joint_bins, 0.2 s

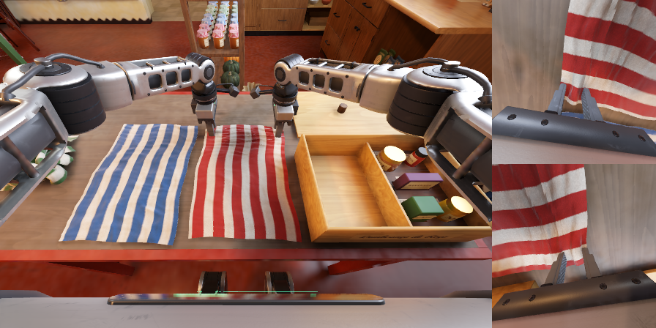R joints 80 13 -99 50 89 -76 -51, 571 -109 814, 0 0 -100, 100 0 0, 30. L joints 81 12 -101 47 92 -75 -54, 578 117 814, 0 0 -100, -100 0 0, 30. Torso joints 392. Base. Head 0 54. Camera 112 0 1255, 58 0 -81, 0 -100 0

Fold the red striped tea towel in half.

131 130 121 133 133 131 131 59 128 131 127 134 127 129 131 60 128 128 128 128 128 128
